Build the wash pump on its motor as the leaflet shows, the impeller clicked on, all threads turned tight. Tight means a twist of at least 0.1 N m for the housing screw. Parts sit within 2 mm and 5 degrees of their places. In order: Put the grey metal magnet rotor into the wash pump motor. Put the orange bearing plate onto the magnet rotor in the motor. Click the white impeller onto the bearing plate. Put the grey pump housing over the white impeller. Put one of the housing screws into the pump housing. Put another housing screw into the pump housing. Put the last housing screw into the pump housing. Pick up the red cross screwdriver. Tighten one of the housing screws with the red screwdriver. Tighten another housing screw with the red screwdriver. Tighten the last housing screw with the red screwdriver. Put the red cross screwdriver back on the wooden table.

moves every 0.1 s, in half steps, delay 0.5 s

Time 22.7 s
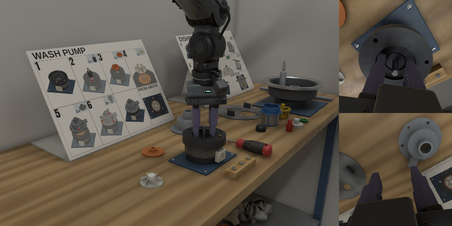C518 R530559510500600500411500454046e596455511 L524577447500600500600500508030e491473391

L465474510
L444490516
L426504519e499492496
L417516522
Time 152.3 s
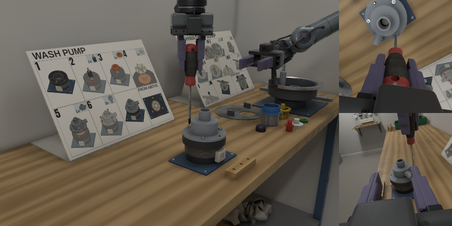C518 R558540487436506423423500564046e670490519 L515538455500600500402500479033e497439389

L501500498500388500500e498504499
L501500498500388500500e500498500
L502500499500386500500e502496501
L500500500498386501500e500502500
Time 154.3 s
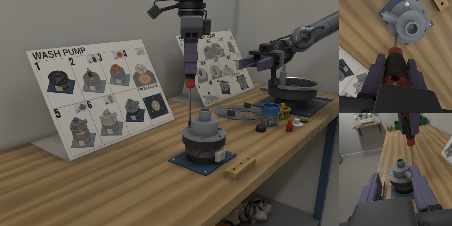C518 R558540487436506423423500564046e670490519 L514539455501600499477500403033e498437390

L502506501500614500500e514486506
L502506501500614500500
L502506499502616499500e501500502
L502506499501616498500e493506498
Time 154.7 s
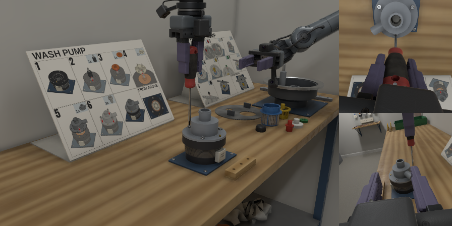C518 R558540487436506423423500564046e670490519 L514539455500600499417500444033e501433391

L502506499501614498500e498504499
L502506499502614499500e500502500
L502506499502616499500e498504501
L502506499499616498500
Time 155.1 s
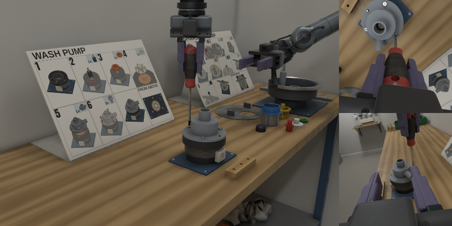C518 R558540487436506423423500564046e670490519 L515539455500600499404500527033e505428392

L502506499499616498500
L501506498502608499500
L501498498502568499500
L502492499500516500500
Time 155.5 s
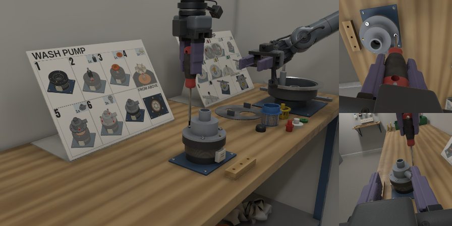C518 R558540487436506423423500564046e670490519 L515539455500600499467501594033e505428392

L501490502500458500500
L499494502500410500500
L498498501500390500500
L500500500500388500500
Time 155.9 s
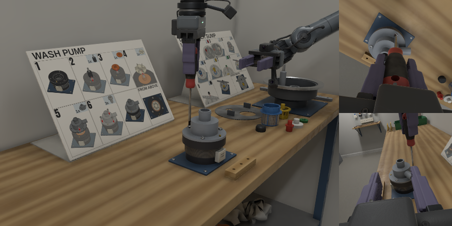C518 R558540487436506423423500564046e670490519 L515539455500600500534500594033e508425393

L498500501500388500500
L498500501500388500500
L498500501498388501500
L498500501498386501500e487522499
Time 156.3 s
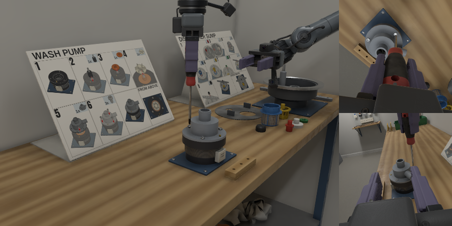C518 R558540487436506423423500564046e670490519 L515538455500600500483500599033e505428391

L500500500501388502500
L498500501501388502500
L499500498500388500500
L500500500500386500500e491516498
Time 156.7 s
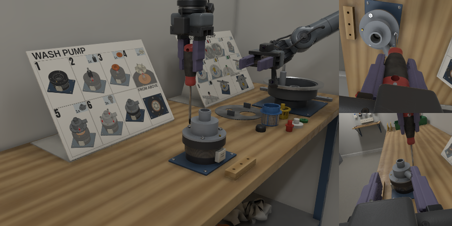C518 R558540487436506423423500564046e670490519 L515538455500600500420501560033e501433390

L500500500498386501500
L499500498498388501500
L499500498500388500500e491520496
L499500498500388500500e498506499
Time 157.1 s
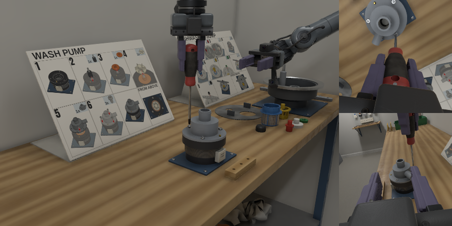C518 R558540487436506423423500564046e670490519 L515538455500600500405500469033e496440389

L500500500500388500500e502496501
L502500499501386502500e502496501
L501500498498386501500e502496501
L502500499500388500500e500502500
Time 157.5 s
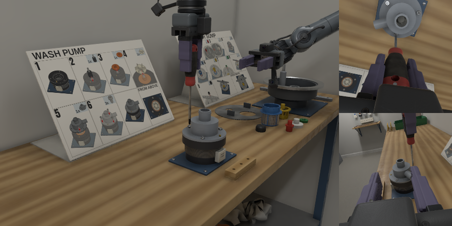C518 R558540487436506423423500564046e670490519 L514538455500600500462500408033e494444388

L500498500500388500500e502496499
L502500499500394500500
L500500500500434500500
L500500500
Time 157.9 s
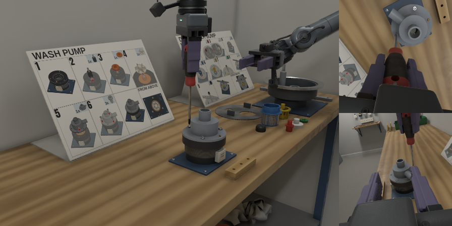C518 R558540487436506423423500564046e670490519 L515538454500600499545499411033e495443388

L500498500500496500500e502494501
hold
hold
L500508500
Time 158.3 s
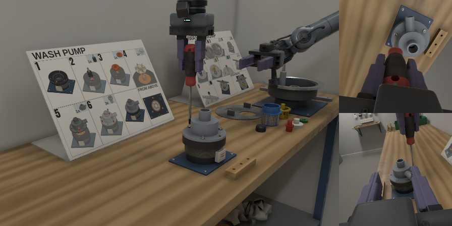C518 R558540487436506423423500564046e670490519 L515538454500600500592500461033e494445388

L500514500500508500500
L498512501500548500500
L500506500500590500500e509480504
L500506500500610500500
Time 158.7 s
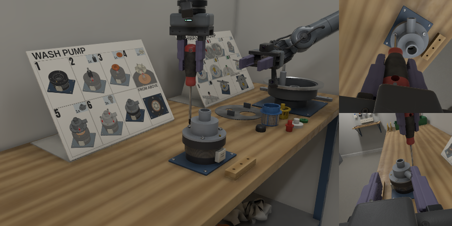C518 R558540487436506423423500564046e670490519 L515538454500600500593500463033e494444388

L500506500500614500500
L500506500502614499500e516472504
L500506500502614499500
L500506500502616499500
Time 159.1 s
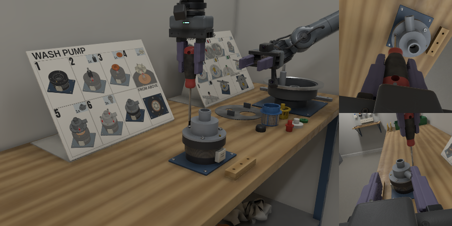C518 R558540487436506423423500564046e670490519 L515539455501600499581499442033e495444389

L501506502502616501500
L502506501502614501500e524472510
L502506501502614499500
L502506501502614499500
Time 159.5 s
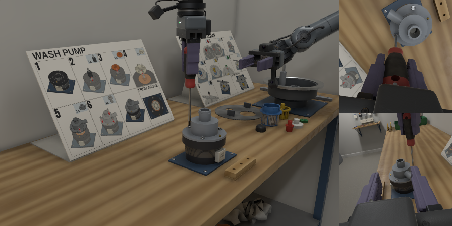C518 R558540487436506423423500564046e670490519 L514539455501600499510499400033e498438389

L502506501502616499500e510490506
L502506501502616499500e499502502
L502506499502614499500e501502502
L502506499502614499500e498504499
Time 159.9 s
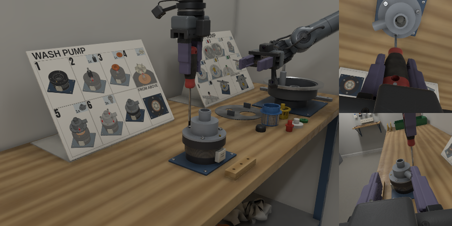C518 R558540487436506423423500564046e670490519 L514539455501600499431500428033e502432391

L502506499502614499500e494508500
L502506499502614499500e498502501
L502506499501614498500e498504501
L502506499502614499500e501502502
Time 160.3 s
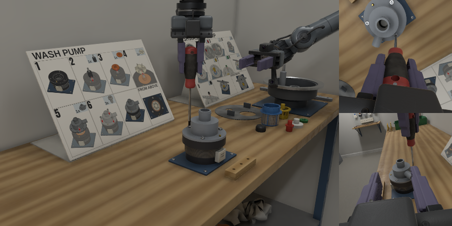C518 R558540487436506423423500564046e670490519 L515539455500600499400500506033e505429392

L502506499502614499500e501502502
L502506499500614500500
L502506499500608500500
L502498499502568499500
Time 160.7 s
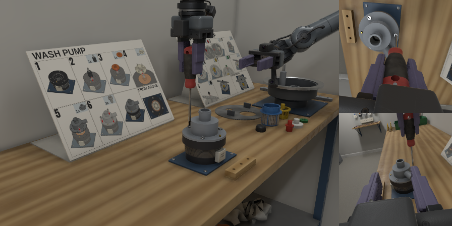C518 R558540487436506423423500564046e670490519 L515539455500600499448501585033e505429392

L502492499502516499500
L501490502500456500500
L499494502500410500500
L500500500500392500500
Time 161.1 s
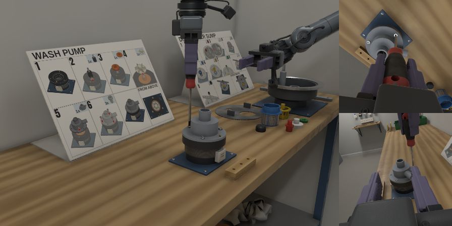C518 R558540487436506423423500564046e670490519 L515539455500600499520501598033e506428392

L500500500500388500500
L498500501500388500500
L498500501500388500500
L498500501500388500500
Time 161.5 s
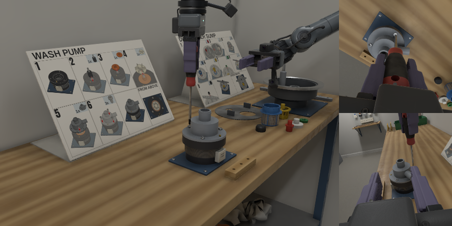C518 R558540487436506423423500564046e670490519 L515538455500600500514500599033e507426392

L498500501498388501500
L498500501498386501500e487524499
L500500500501386502500e491516498
L500500500501388502500e491516496
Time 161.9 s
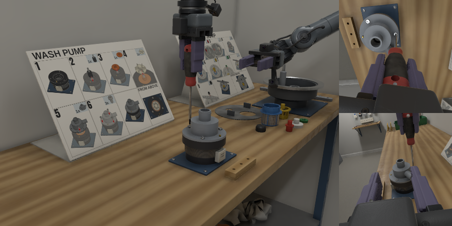C518 R558540487436506423423500564046e670490519 L515538455500600500427500569033e500434390

L499500498500388500500
L498500499500388500500e489524497
L499500498500388500500e498506501
L502500499500386500500e500500500
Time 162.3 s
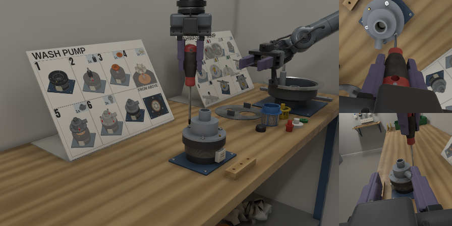C518 R558540487436506423423500564046e670490519 L515538455500600500400500500033e497439389

L502500499500386500500e498506501
L501500498498388501500e500500500
L500500500498388501500e502496501
L500500500500388500500e502496499
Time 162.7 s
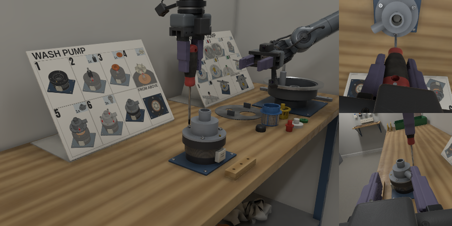C518 R558540487436506423423500564046e670490519 L514538455500600500434500425033e495443388

L502500499500388500500
L502498499500386500500e500500500
L500500500500394500500
L500506500500436500500e499506502
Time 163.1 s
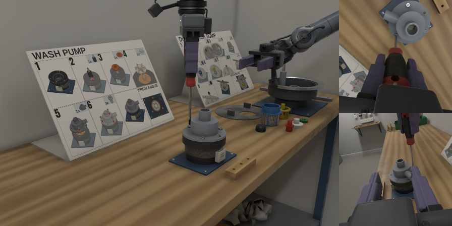C518 R558540487436506423423500564046e670490519 L515538455500600499514499401033e495444388

L499516498498486501500
L500510500500544500500
L500506500500590500500
L500506500500610500500
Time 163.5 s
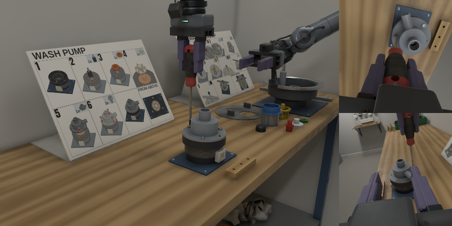C518 R558540487436506423423500564046e670490519 L515538455500600500584500446033e494444388

L500506500500614500500
L499506498502614499500
L499506498502616499500
L500506500500616500500e517474508
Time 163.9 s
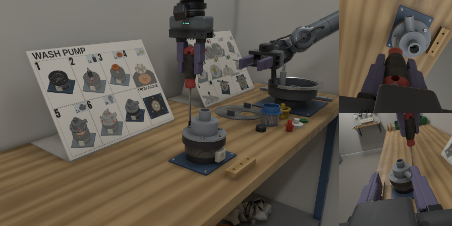C518 R558540487436506423423500564046e670490519 L515539455501600500581499441033e495444389

L501506502500616500500
L502506501500614500500e521472509
L502506499502614501500
L502506499502616499500
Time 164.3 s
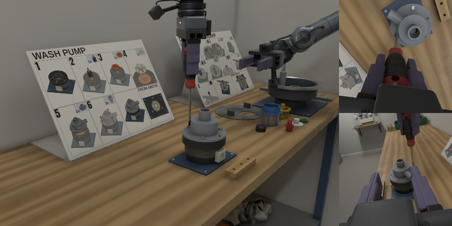C518 R558540487436506423423500564046e670490519 L514539455501600500510500400033e497440389

L501506502502616499500
L502506501502616499500e512488507
L502506501502616499500e503498503
L502506499502616499500e500502500
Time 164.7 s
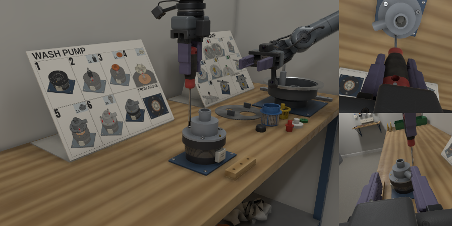C518 R558540487436506423423500564046e670490519 L514540455501600499431500428033e501434391

L502506499502614499500e496506499
L502506499502614499500e496504499
L502506499501616498500e501500502
L502506499501616498500e500502500
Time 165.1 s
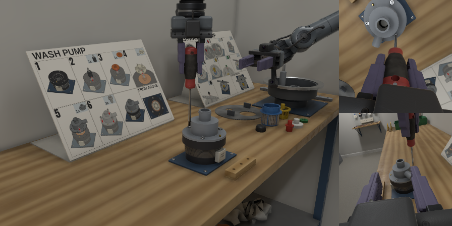C518 R558540487436506423423500564046e670490519 L515540455500600499400500506033e504429392

L502506499502616499500e502500501
L502506499502614499500
L502506499502606499500
L502506499500568500500
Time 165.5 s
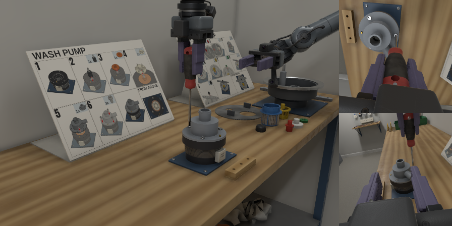C518 R558540487436506423423500564046e670490519 L515540455500600499448501585033e505429392

L502506499500526500500
L502506499
hold
hold
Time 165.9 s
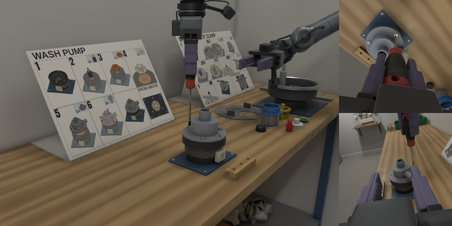C518 R558540487436506423423500564046e670490519 L515540455500600499519501598033e506427392

L502498499
L502492499502494499500
L500490500500454500500
L499494502500410500500
L501498502500390500500
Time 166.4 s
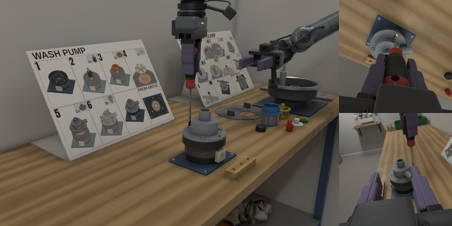C518 R558540487436506423423500564046e670490519 L515540455500600499538501592033e508426393

L500500500500388500500
L498500501500388500500
L499500502500386500500e482524497
L498500501500386500500
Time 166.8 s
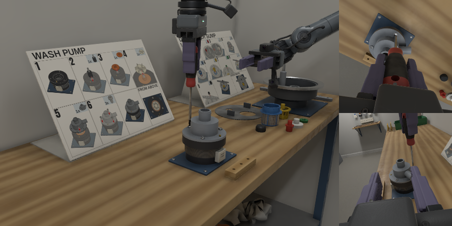C518 R558540487436506423423500564046e670490519 L515538455500600500524500597033e507426392

L500500500500388500500
L500502500498388501500
L498500501498388501500
L498500501501388502500e489524497
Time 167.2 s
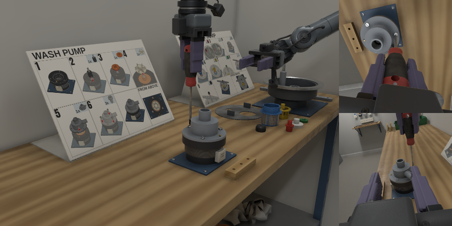C518 R558540487436506423423500564046e670490519 L515538455500600500444501583033e501432390

L499500498501388502500
L499500498498386501500
L499500498500386500500e498504501
L500500500500388500500
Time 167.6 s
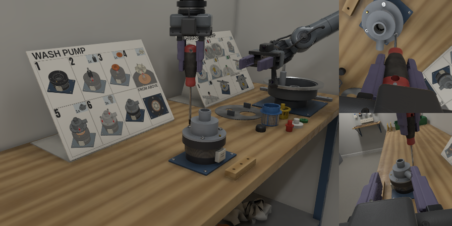C518 R558540487436506423423500564046e670490519 L515538455501600499400501500033e497440389

L500498500500388500500e502494499
L501500498498386501500
L501498498498388501500e500498500
L502502499500388500500e500498500
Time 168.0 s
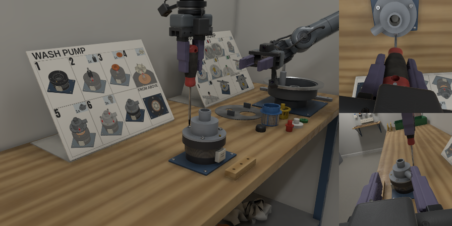C518 R558540487436506423423500564046e670490519 L514538455500600500427500432033e495444388

L500500500501386502500e502494499
L502500499500386500500e502498499
L502500499500396500500
L500508500500436500500
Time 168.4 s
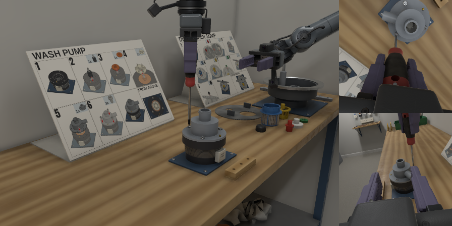C518 R558540487436506423423500564046e670490519 L515538455500600499504499400033e494444388

L500514500500484500500
L500510500500544500500
L500506500500590500500e509480504
L500506500500610500500
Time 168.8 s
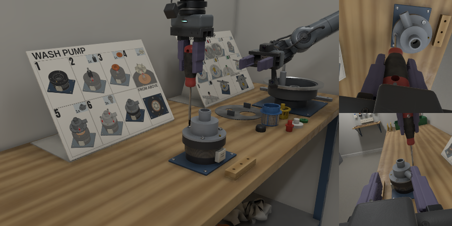C518 R558540487436506423423500564046e670490519 L515538454500600500578500438033e495443388

L500506500500616500500
L500506500500616500500
L500506500502614499500
L500506500502616499500
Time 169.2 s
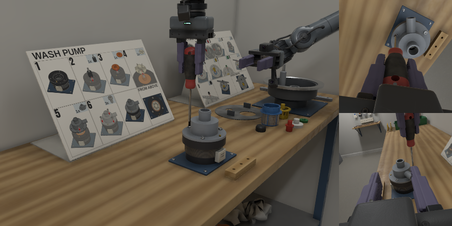C518 R558540487436506423423500564046e670490519 L515540455500600500586500449033e494445388

L500506500502616499500
L500506500502616499500e519472509
L502506501502616499500
L502506501502614501500
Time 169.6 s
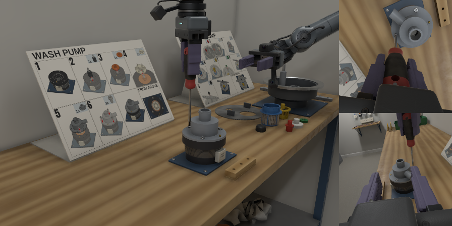C518 R558540487436506423423500564046e670490519 L515540455501600499520499402033e497440389

L502506501502614501500
L502506499502616499500e512488505
L502506499502616499500e507494502
L502506499502616499500e502500501
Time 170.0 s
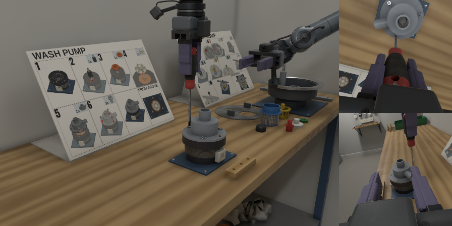C518 R558540487436506423423500564046e670490519 L514540455501600499439500421033e500435390

L502506499502616499500e498504501
L502506501502616499500e501500502
L502506499502614499500e503498503
L502506499501614498500e498504501
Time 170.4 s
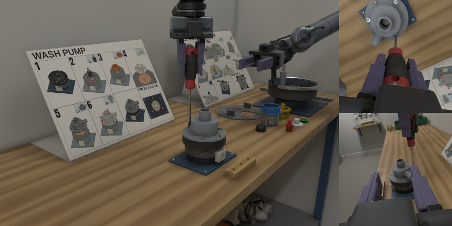C518 R558540487436506423423500564046e670490519 L515540455500600499400500506033e504429392

L502506499501616498500
L502506499501616498500
L502506499502608499500
L504498499502568499500
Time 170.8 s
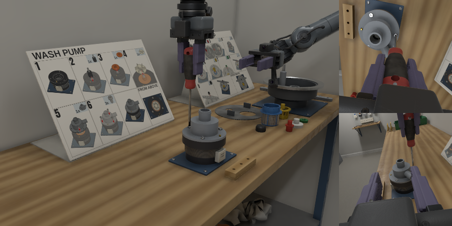C518 R558540487436506423423500564046e670490519 L515540455500600499439501579033e505429392

L502492499500518500500
L502490501500462500500
L501494502500418500500
L498498501500400500500
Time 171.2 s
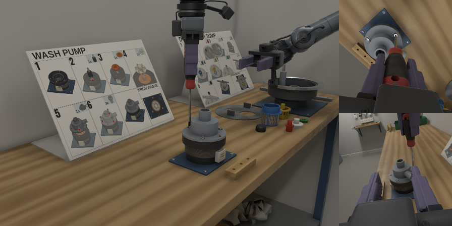C518 R558540487436506423423500564046e670490519 L515540455500600499519501598033e508425393

L498500501500398500500
L499500502500396500500
L498500501500396500500
L500500500500398500500
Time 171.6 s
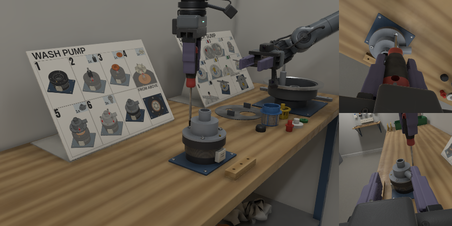C518 R559540487436506423423500564046e670490519 L515539455500600500525500597033e508425393

L500500500498398501500
L500500500498396501500
L498500501501396502500e487522497
L498500499501396502500
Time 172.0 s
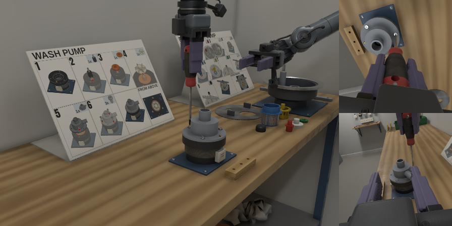C518 R558540487436506423423500564046e670490519 L515538455500600500450500587033e503431391

L498500501500396500500e491518496
L500502500500396500500e494514500
L499500498498398501500
L499500498500398500500
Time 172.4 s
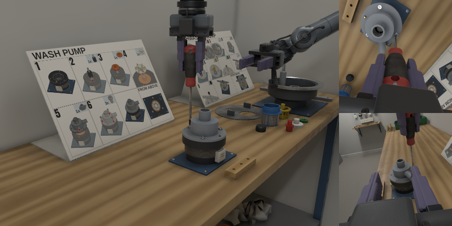C518 R558540487436506423423500564046e670490519 L515539455501600499401501516033e498438389

L500500500500404500500
L502500499498440501500
L500500500498478501500
hold
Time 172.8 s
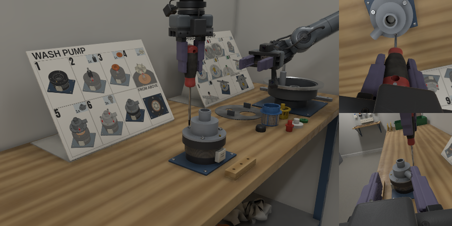C518 R558540487436506423423500564046e670490519 L515539455500600500414500449033e496441389

hold
L500508500e502496499
L500514500502508499500
L500510500502544499500
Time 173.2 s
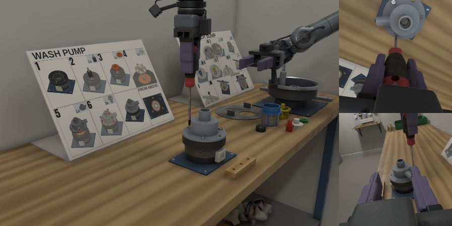C518 R558540487436506423423500564046e670490519 L515539455500600499461499408033e494446388

L501506502500582500500
L502506501500602500500
L502506501502606499500
L502506499502606499500e513472503
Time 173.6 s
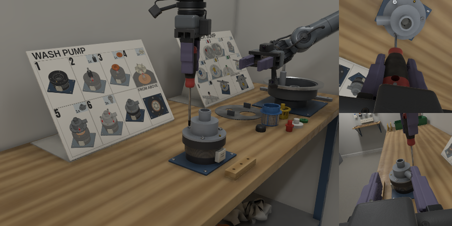C518 R558540487436506423423500564046e670490519 L514540455500600499462499407033e494445389

L502506499502606499500
L502506499502606499500
L502506499502604499500
L502506499502604499500
